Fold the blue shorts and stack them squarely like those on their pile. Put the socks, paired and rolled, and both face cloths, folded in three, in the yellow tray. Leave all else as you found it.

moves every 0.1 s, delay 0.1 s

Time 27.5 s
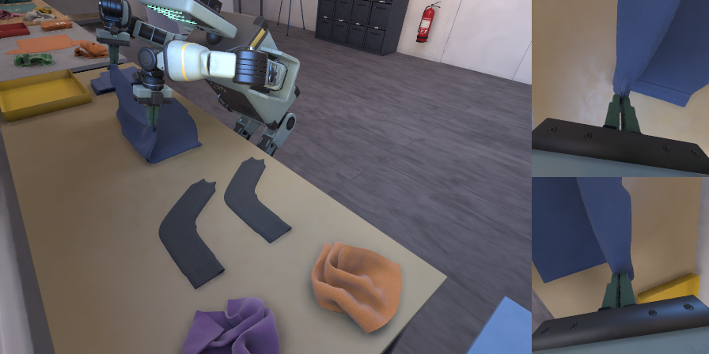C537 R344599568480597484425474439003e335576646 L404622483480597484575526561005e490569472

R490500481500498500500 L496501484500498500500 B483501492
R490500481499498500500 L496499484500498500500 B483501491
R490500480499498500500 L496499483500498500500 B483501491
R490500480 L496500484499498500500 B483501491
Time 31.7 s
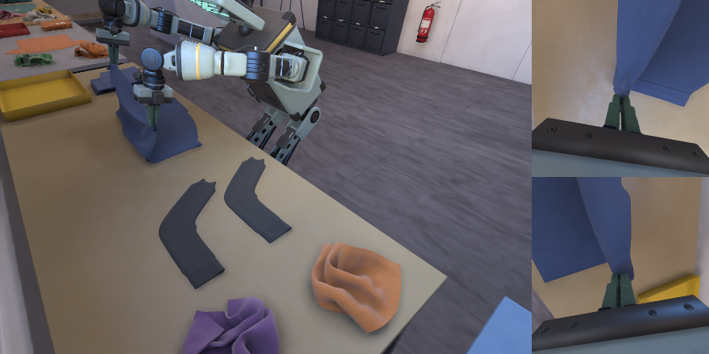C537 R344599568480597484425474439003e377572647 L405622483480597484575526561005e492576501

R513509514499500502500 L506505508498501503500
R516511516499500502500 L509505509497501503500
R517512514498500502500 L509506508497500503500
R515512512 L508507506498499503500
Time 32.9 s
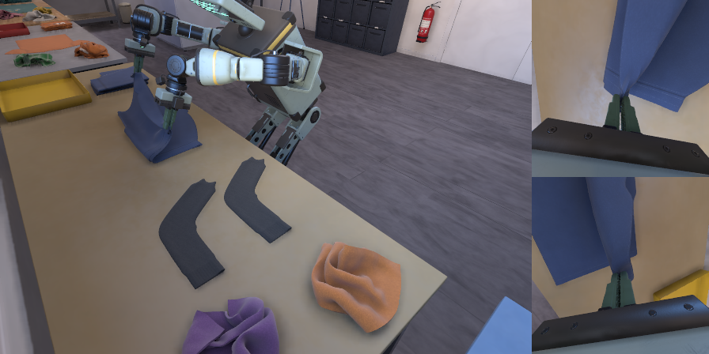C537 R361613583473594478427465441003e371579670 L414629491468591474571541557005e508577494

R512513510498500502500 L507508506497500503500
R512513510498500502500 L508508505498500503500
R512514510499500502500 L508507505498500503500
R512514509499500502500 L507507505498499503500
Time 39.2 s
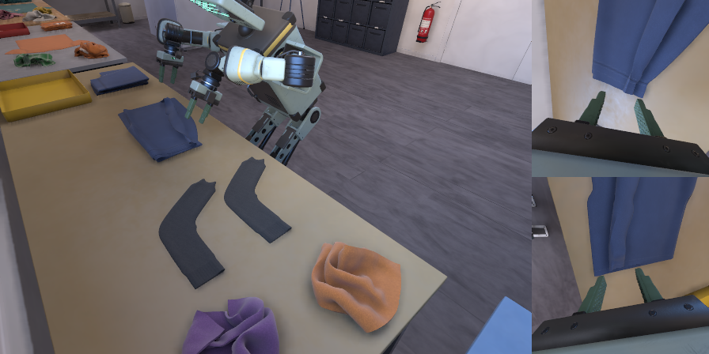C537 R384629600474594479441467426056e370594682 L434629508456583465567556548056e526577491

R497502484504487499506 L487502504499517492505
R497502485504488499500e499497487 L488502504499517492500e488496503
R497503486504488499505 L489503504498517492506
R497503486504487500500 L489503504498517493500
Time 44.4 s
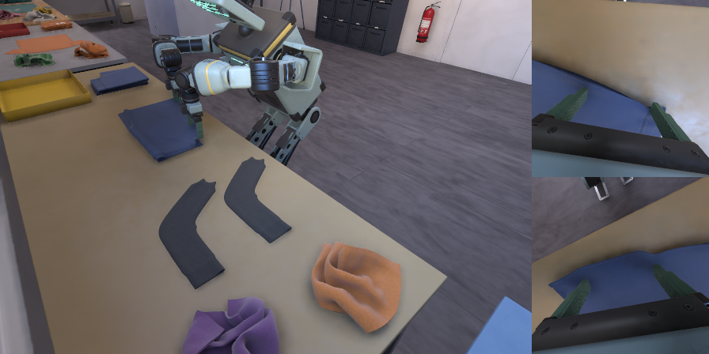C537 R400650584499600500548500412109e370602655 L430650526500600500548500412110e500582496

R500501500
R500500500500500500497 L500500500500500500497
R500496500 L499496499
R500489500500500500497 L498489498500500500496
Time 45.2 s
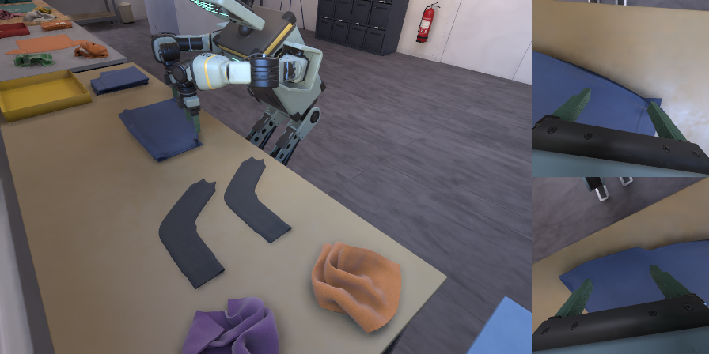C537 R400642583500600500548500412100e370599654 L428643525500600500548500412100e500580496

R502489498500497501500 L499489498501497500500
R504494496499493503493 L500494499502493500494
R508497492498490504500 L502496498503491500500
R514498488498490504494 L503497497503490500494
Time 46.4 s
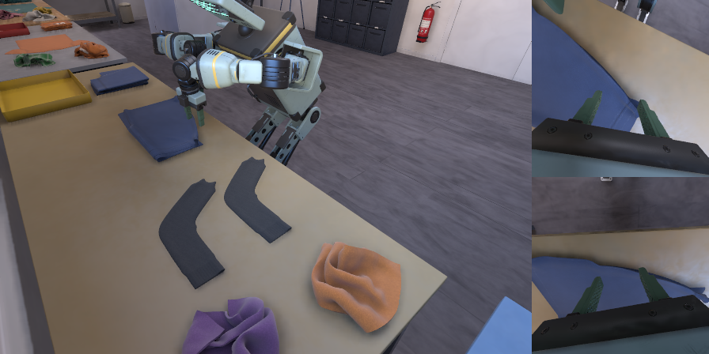C537 R425637563486599492577506437063e380591627 L433637519499599512577509437063e508579493

R533499473498489504500 L507498494503490500500
R532499474498489504494 L507499494504491500494
R530499475498490504500 L506499494504491500500
R526499478498490504493 L505499495503490500494
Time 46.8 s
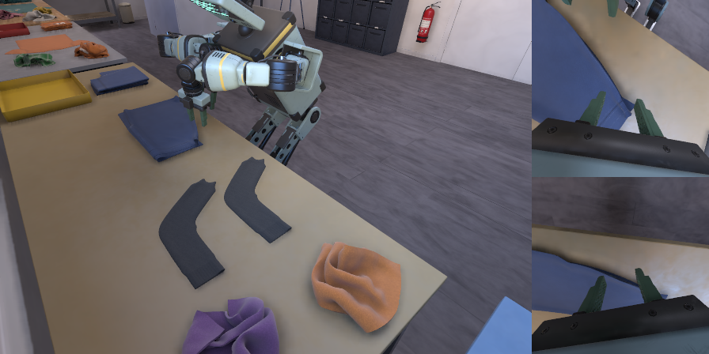C537 R439637552482597487586509450051e391590613 L436636517497599517585512449051e513580492

R522499482498489504500e520493483 L504499496503490500500e511499498
R518499484498489504500 L503499497503490500500e509497499
R512499490499493503500 L502500498502493500500
R505500496499497501500 L501500499501497500500
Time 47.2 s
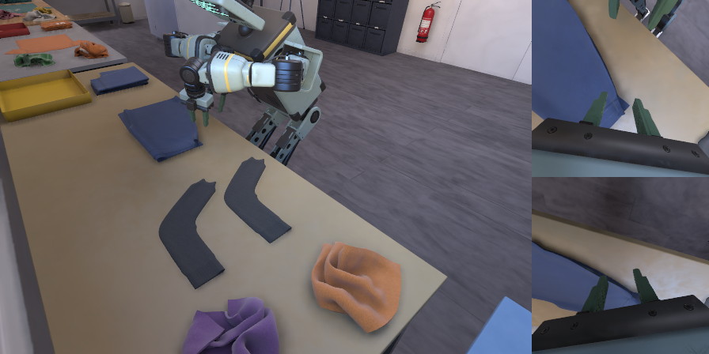C537 R448636544478596481592514463044e400587605 L438636515494598520592514463045e517580491

hold
R499500500500500500500
hold
hold
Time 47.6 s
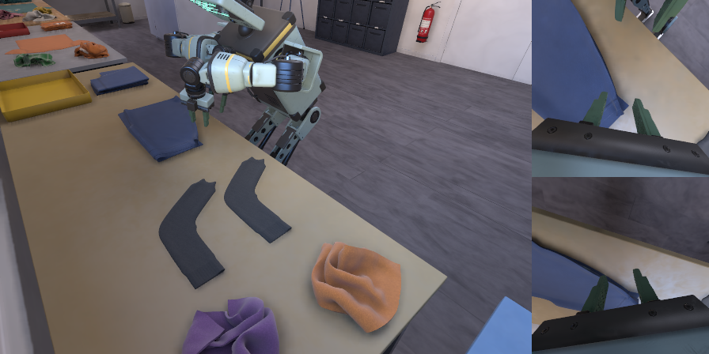C537 R449636544478596481592514464044e401587604 L438636515493598521592514464045e518580491

B500501499
B501504497
B502507494
B502511490
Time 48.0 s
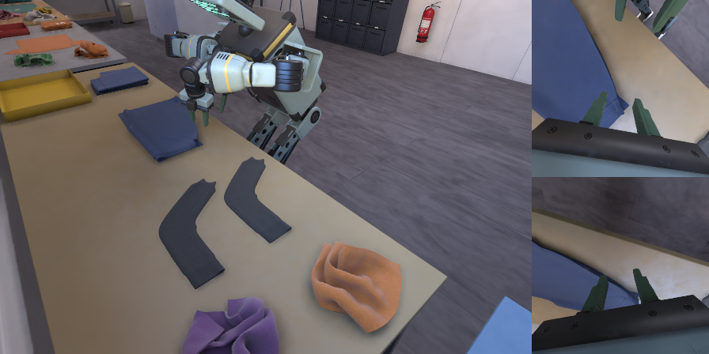C537 R449636543478596481592514464044e402587604 L438636514494598521592514464045e517580490

B502515487
B503519484
B504522481
B505525478
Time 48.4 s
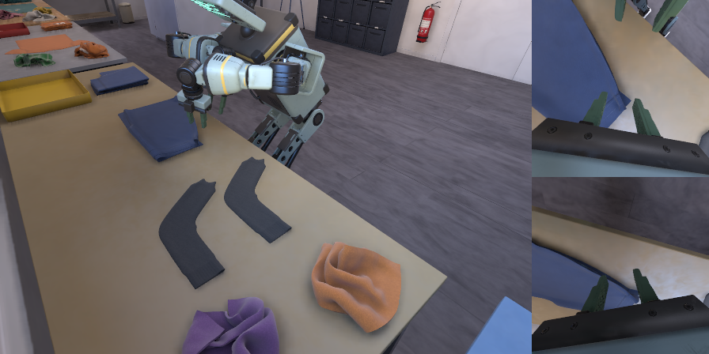C537 R449636540477596482591514460044e404587602 L436636511494598521590514460045e515580485

B506527477
B506530474
B506532472
B507534470
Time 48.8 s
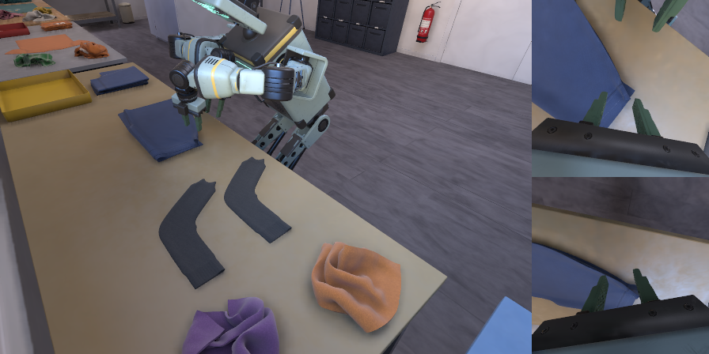C537 R447636533476596484587514453044e407587599 L433636506496598521587514453045e510580474

B507535470
B507537468
B508537467
B508538467
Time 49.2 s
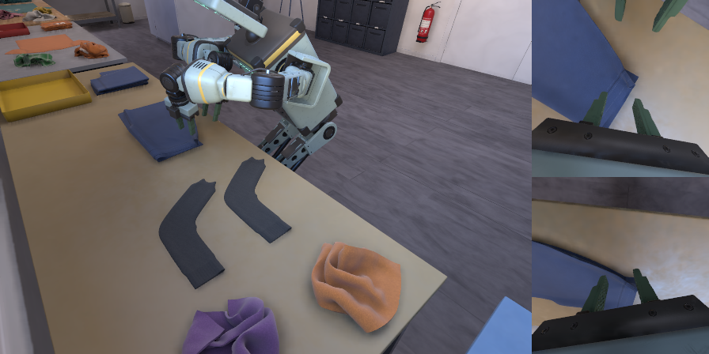C537 R446636526475596486583514446044e411587594 L429636500498598522583514446045e502580460

B508538467
B508538467
B508537467
B507536468
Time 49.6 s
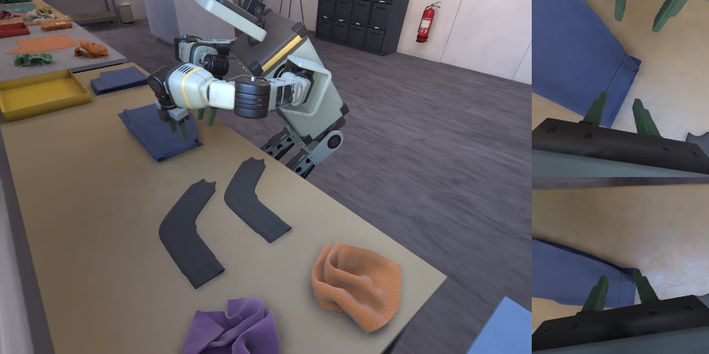C537 R442636516473596489576514437044e415587589 L423636492500598522576514437045e492580446

B507535470
B506534471
B506531473
B506529475
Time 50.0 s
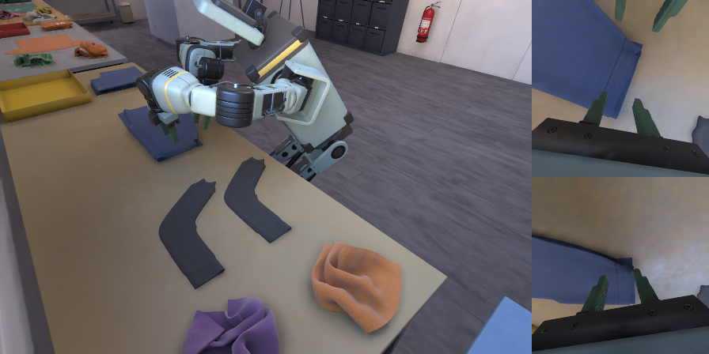C537 R439636509472596491570514430044e419587584 L417636487502598522570514430045e481580435

R500500501 B505526477
B504524479
B504521482
B504517485
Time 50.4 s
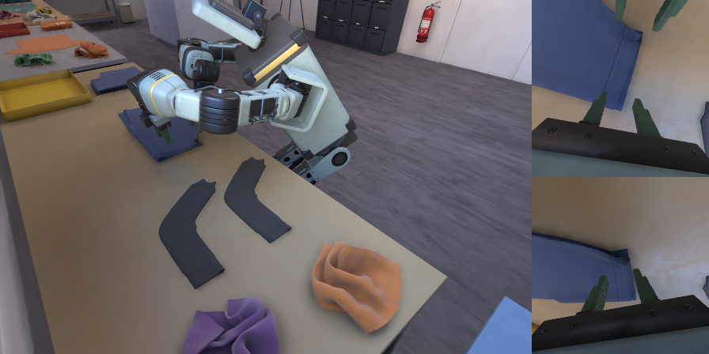C537 R436636504472596493565514426044e421587580 L413636483504598521565514425045e473580426

B503513488
B502510491
B501507494
hold
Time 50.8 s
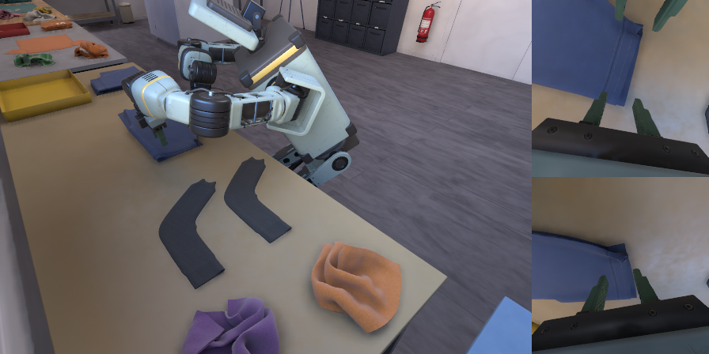C537 R434636502471596494563514424044e422587578 L410636482505598521563514423045e468580422

hold
hold
hold
hold
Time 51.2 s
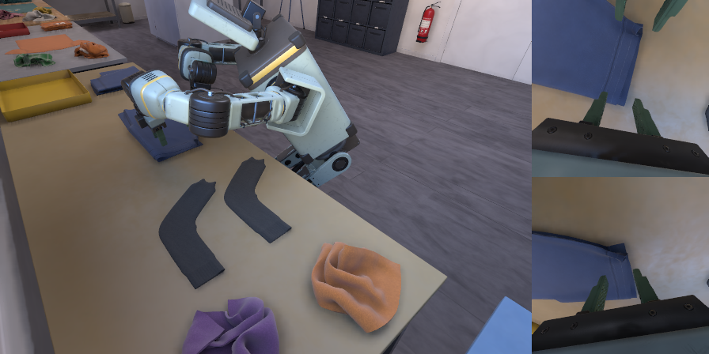C537 R434636502471596494563514423044e422587577 L410636482505598521563514423045e467580422

R499505500 L499505500
R498510500 L499511501500500500503
R498514500499500499500 L498516502
R498516500 L497518502499500499500
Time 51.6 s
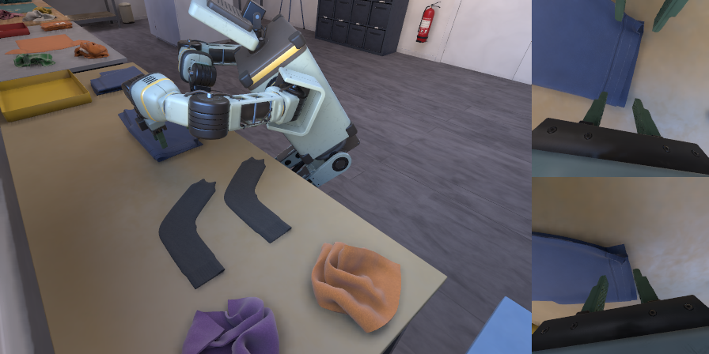C537 R433638502471596494563514423044e422588577 L410638482505598521563514423045e467581422

R497518500 L497519502
R497518500 L498519501
R498516500499501500500 L499517501
R499513500 L499514501500501500500
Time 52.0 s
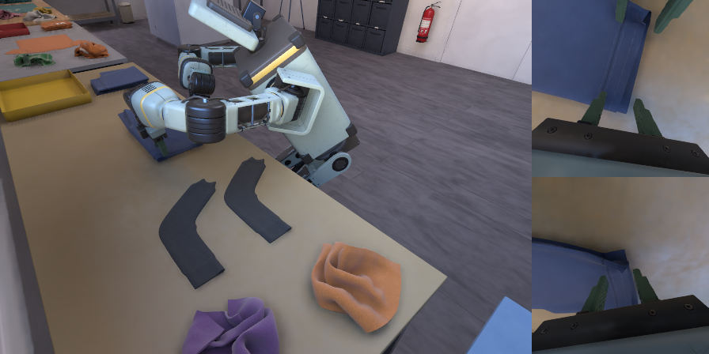C537 R432647501472596493563513423044e421593578 L409647483506598521563512423048e465585423

R500510500 L499510501500501500503
R500507500 L500508500
R500506500 L500506500
R500506500 L500505500
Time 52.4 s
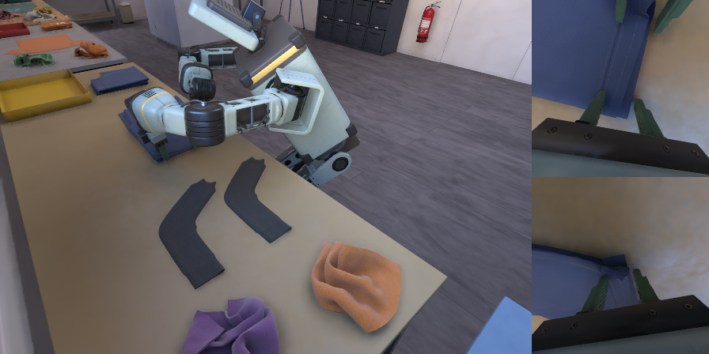C537 R432650501472596493562512423044e421596578 L408651483506598521562512423051e464587423

R500505500 L500505500
R500504500 L500505500e499498502
R500504500 L500504500
R500503500 L500504500
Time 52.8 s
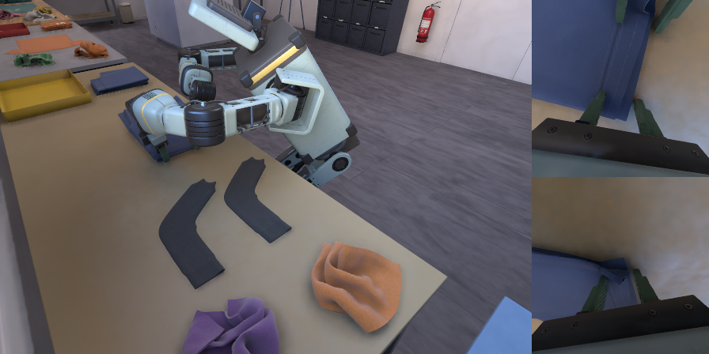C537 R432653501472596493562512423044e421597578 L408653483506598520562513423051e464588423

R500503500
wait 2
R499503501503500501496 L499504501501500500494
R499503502504500502491 L498504502501500500488
R498504503504500503500 L497504503502500501500
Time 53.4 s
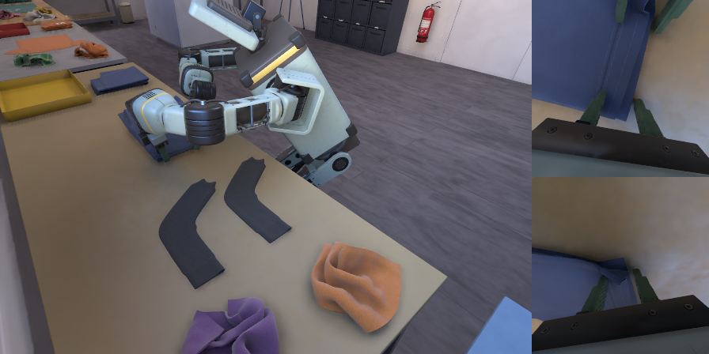C537 R432653501472596493562512422044e421597578 L408653483506598520562512422051e463587423

R496504504504500502495 L497503504502500502494
R495504505504500502500 L496503504503500502500
R495504505504500502493e501496498 L497503504503500502493
R495504506504500503500e502495496 L496503504503500502500
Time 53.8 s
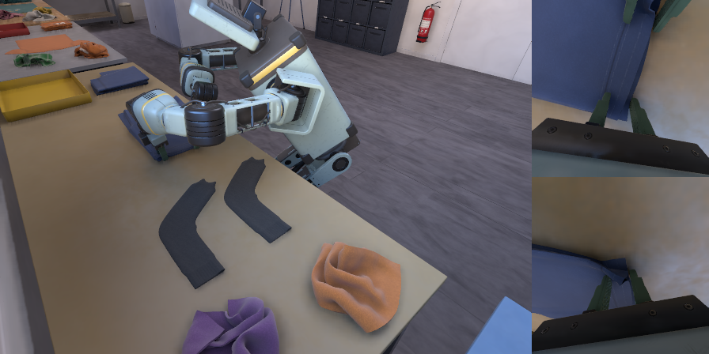C537 R432653501469595497562517423032e422596576 L408653484505598522562514423034e463588423

R495504506504501503494 L497503504503500502494
R494504506505501503500 L496503505503500502500
R494504505506500504493 L497503504504500503493
R494504505506500504500 L497503504505500503500
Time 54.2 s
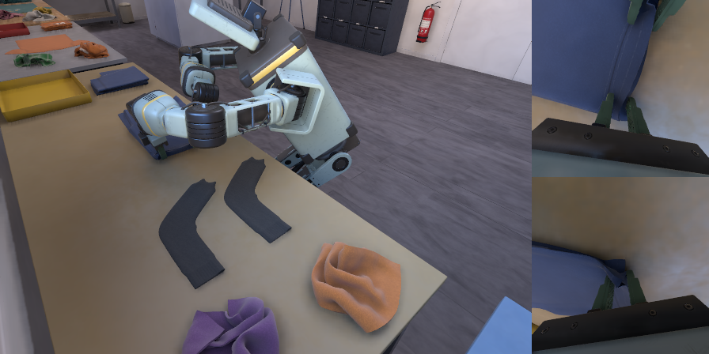C537 R431652503466594501561523424023e422594575 L407653485502597525561519423024e464588422

R496504505506501504491 L497502503505500504491
R495504505505501503491 L496503504506500505491
R497503503502500501495 L497502502506500505495
R498503502501500500495 L498503501504500503495
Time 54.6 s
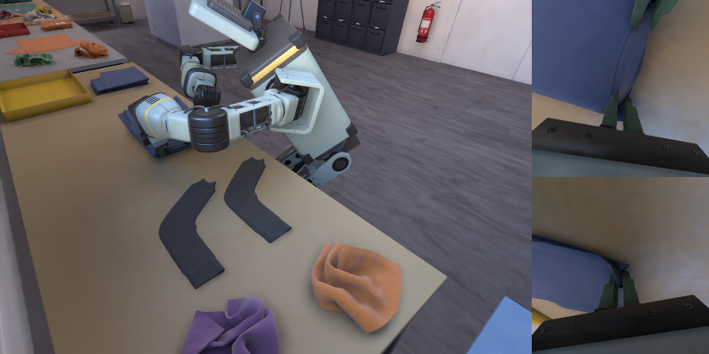C537 R430652504461592507559531426010e424593572 L406653487497595531560527425010e466590420

hold
hold
R499504501500500500500
hold
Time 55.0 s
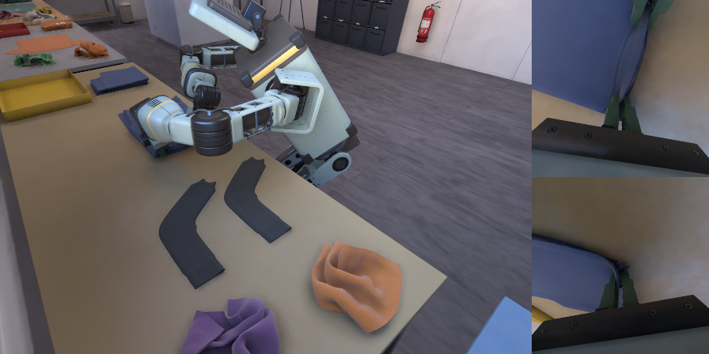C537 R430652504460591508559533426008e424593572 L406653487493593536559533426007e468591419

hold
R498500502499500498500 L498499501499499499500
R497496504498500497500 L497494502498499497500
R496492505497500497500 L496490503497500497500
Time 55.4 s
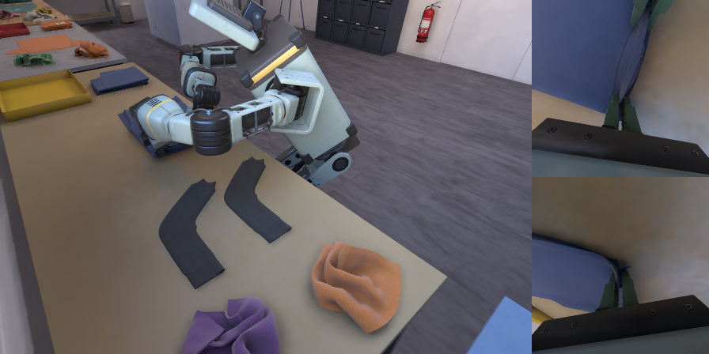C537 R429652505461592507560531426008e423593573 L405652487494594535560531426006e468591419

R496487506496500497500 L497487504497500498500
R495485506497500498500 L497484505497500498500
R495484506497500498500 L496482505497500497500
R495484507497500497500 L496483505496500497500
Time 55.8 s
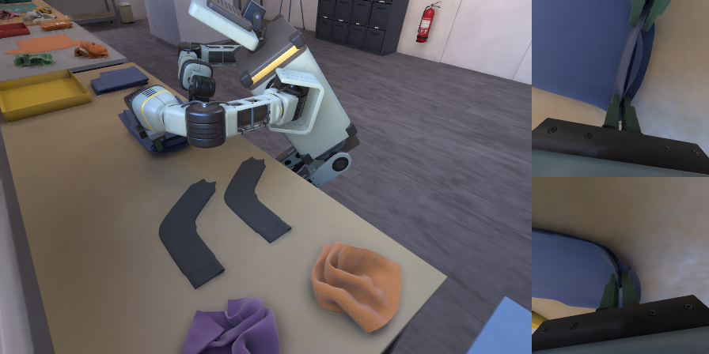C537 R427647507464593503561526425007e421591578 L404647489497595531560526425006e464588422

R495484507497500497500 L496483505496500498500
R495484506497500497500e497492513 L496483506496500497500
R495483506496500497500e497492514 L495482506496500497500
R494481507496500497500e496493517 L494481507496500497500e490485516
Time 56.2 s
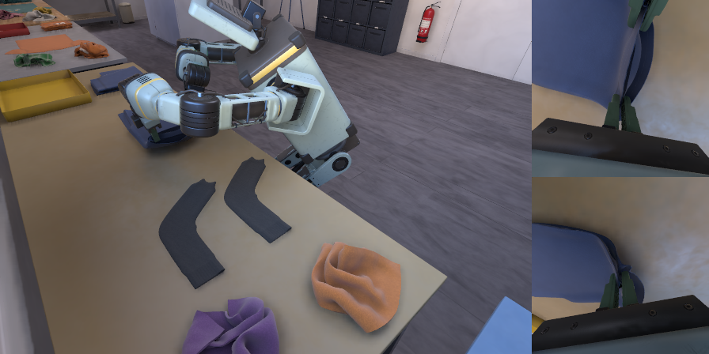C537 R425639510469595498562519424007e419589585 L402639491502597525562518423006e460583427

R495480508496500496500 L495480508496500496500
R494480508496500496500 L494479508496500497500
R494481508496500497500 L494481507496500497500
R495481507495500497500 L494481507495500497500
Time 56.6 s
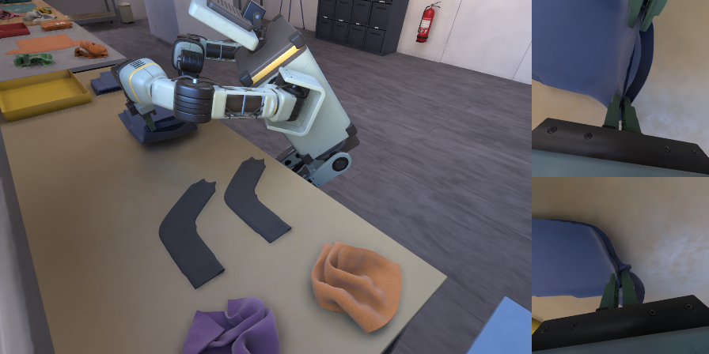C537 R422630513474596492563510423007e418586592 L399630494507598519562511423006e456577434

R496483506495500497500 L495483507495500496500
R496486505496501496500 L496485506496500496500
R497489504497500497500 L497489503496500497500
R498494502498500498500 L498494501
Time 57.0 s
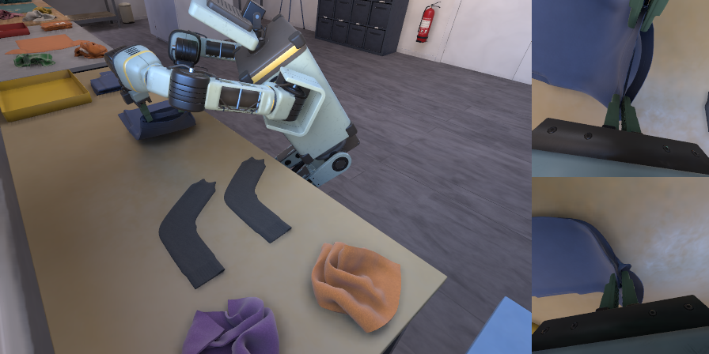C537 R420623516479597485562502422007e417585598 L397623497513598513563502422006e452573443

hold
L500500500500500500490
hold
hold
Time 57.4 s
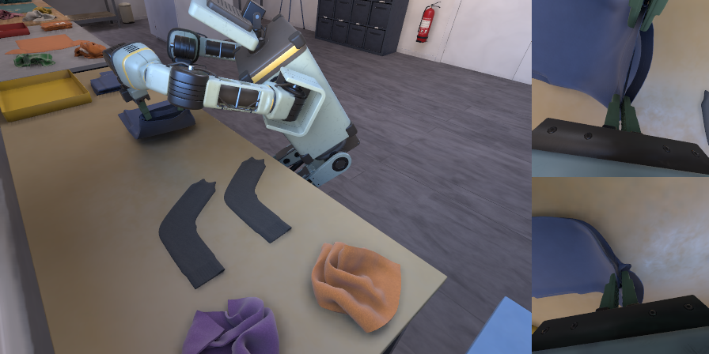C537 R420622516480597484563500422007e417585599 L397623497513598511563500422005e451573445

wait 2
B501497500
B503494500
B506490500
B508486500
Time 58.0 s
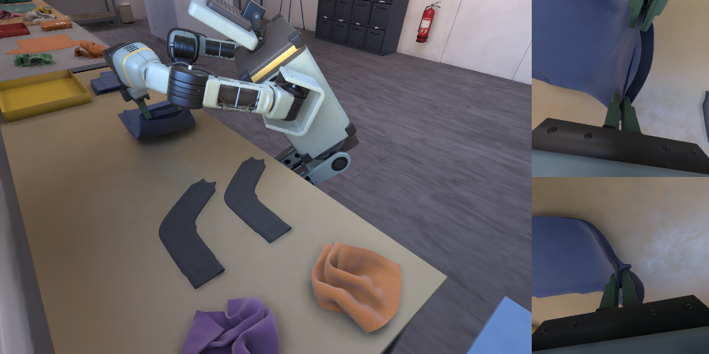C537 R419622517480597484563500422007e416585600 L396622499513598511563501422005e450573446

B510482500
B512479500
B514475500
B516472500
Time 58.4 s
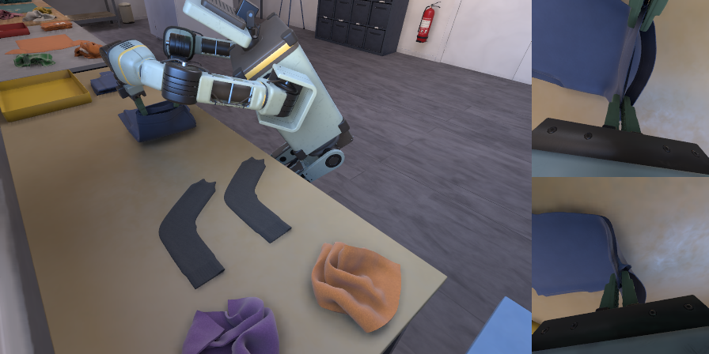C537 R413622525480597484563500422007e411585607 L390622506513598511563501422005e445573452

B518470500
B519468500
B519466500
B520464500
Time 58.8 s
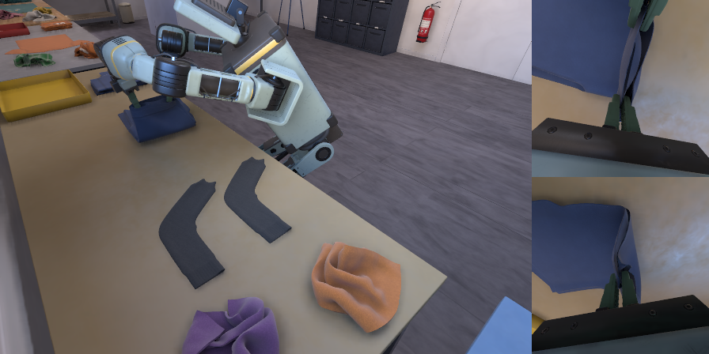C537 R403622537480597484563500422007e401585619 L380623518513598511563500422005e435573464

B521463500
B522462500
B522462500
B522462500
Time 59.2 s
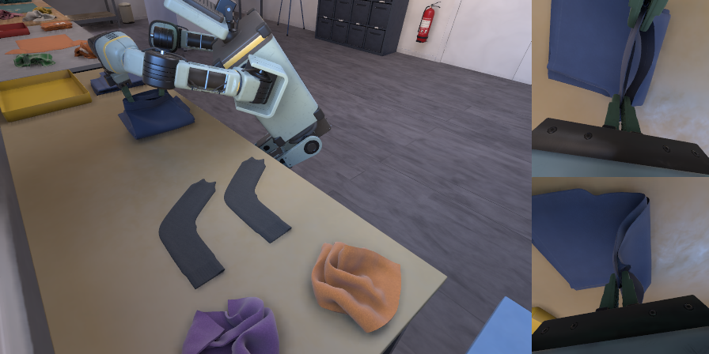C537 R391622552480597484563500422007e389585633 L368623533513598511563500422005e423573478

B521463500
B521463501
B520465501
B519467500
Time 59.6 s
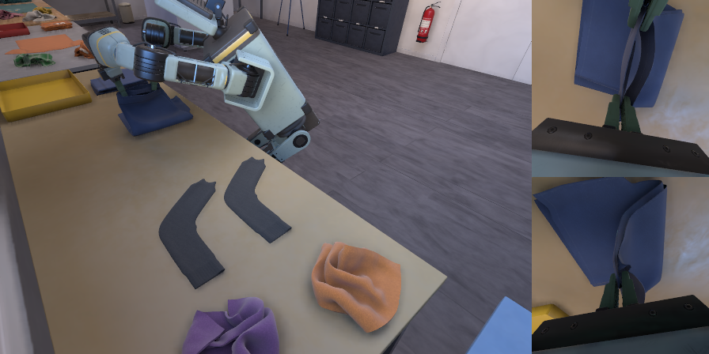C537 R381622564480597484563500422007e377585648 L358623546513598511563500422005e411573493

B518469499
B516471500
B514474500
B513477500
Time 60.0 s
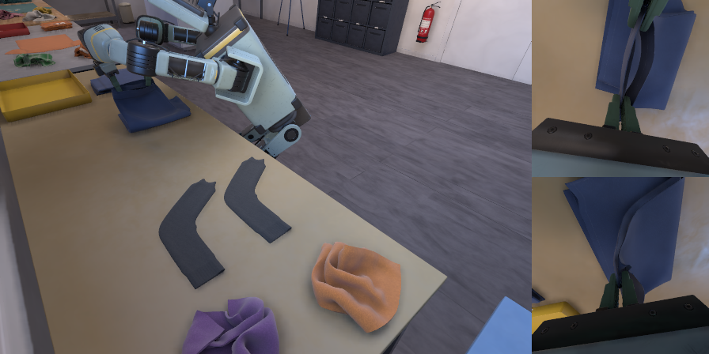C537 R371623577480597484563500422007e367585660 L347623558513598511563500422005e401573505

B511481500
B509485500
B507488500
L501499499 B505492500
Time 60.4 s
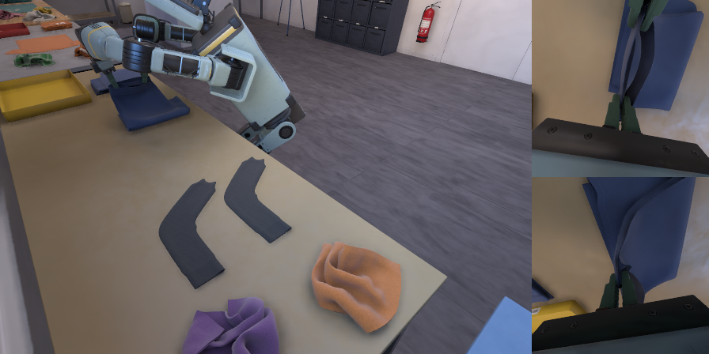C537 R364623585480597484563500422007e361585668 L341623567513598511563500422005e395573513

B502496500
hold
hold
hold
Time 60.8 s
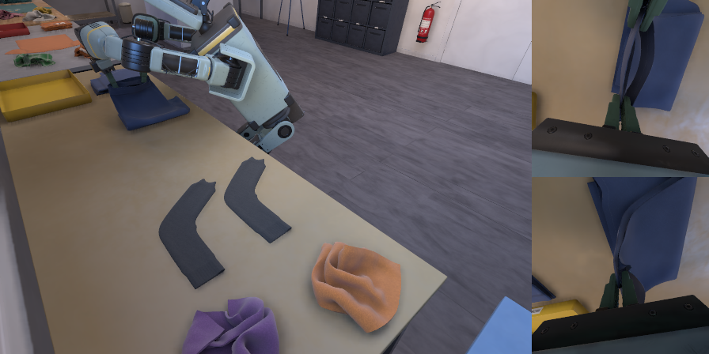C537 R363622587480597484563500422007e359585670 L340622568513598511563500422005e393573515

hold
hold
hold
R500500500 L500500500
R499504502498500499500 L499503502498500499500
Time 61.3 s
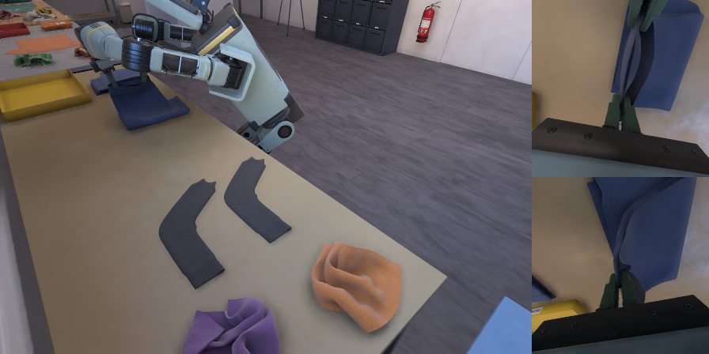C537 R363622587480597484563500422007e359585670 L340622568513598511563500422005e394573515

R497507504496500497500 L497507504496500497500
R495510507496500496500 L495510507495500496500
R495512508496500496500 L494512508496500496500
R494514509496500497500 L494514508496500497500
